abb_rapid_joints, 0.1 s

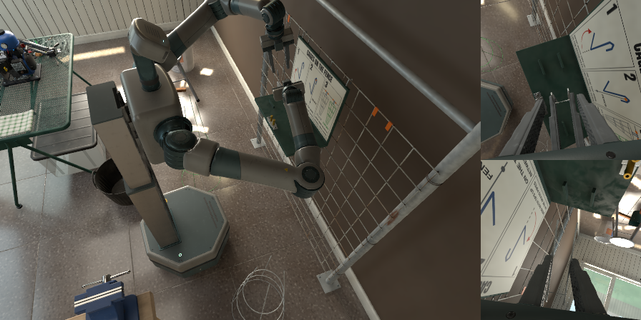R joints 80 40 -75 115 76 -36 -4, 636 38 1155, 35 84 -40, -93 27 -24, 31. L joints 112 22 -84 96 97 -99 -31, 620 56 1233, 26 1 -97, 93 -27 24, 55. Torso joints 733. Base. Camera 17 -855 1959, 25 55 -80, 92 -40 1
T_ROB_R: MoveAbsJ [80.2,39.6,-74.6,114.8,76.4,-35.8,-4.2], vmax, fine, tool0;
T_ROB_R: g_MoveTo 31.0;
T_ROB_L: MoveAbsJ [112.0,21.6,-83.5,96.0,97.2,-98.8,-30.6], vmax, fine, tool0;
T_ROB_L: g_MoveTo 54.6;
Set_torso [733.0];
Set_base [0.0,0.0,0.0];

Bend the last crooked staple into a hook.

T_ROB_R: g_MoveTo 21.3;
T_ROB_L: MoveAbsJ [110.3,22.6,-84.0,99.2,94.0,-96.6,-33.6], vmax, fine, tool0;
Set_base [0.0,0.1,0.0];
